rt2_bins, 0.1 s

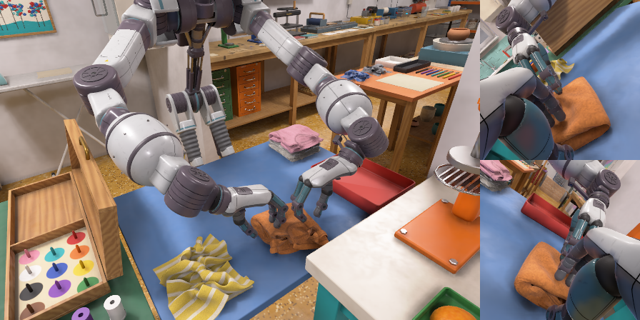R 847 -276 44, 9 28 -96, 16 94 29, 42, tips 21 27 153, 30 89 155, 6 89 155. L 877 -140 39, 6 -28 -96, 15 95 -26, 40, tips 21 -28 153, 30 -88 155, 6 -88 154. Base. Camera 1302 -621 585, -73 46 -51, 55 83 -5

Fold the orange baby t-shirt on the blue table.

0 128 128 127 128 128 128 166 128 128 128 128 128 128 128 128 128 128 128 126 128 128 128 170 128 128 128 128 128 128 128 128 128 128 128 128
